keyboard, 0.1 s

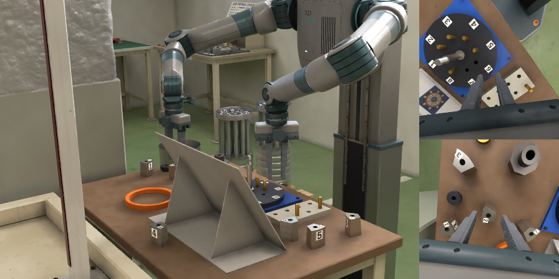R -137 645 2006, 0 100 0, 61 0 -79, 60. L 188 623 1738, 0 100 0, 100 0 2, 29. Base. Camera 725, -1 28 96, 100 3 0

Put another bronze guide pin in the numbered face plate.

L> d8 f2 s21
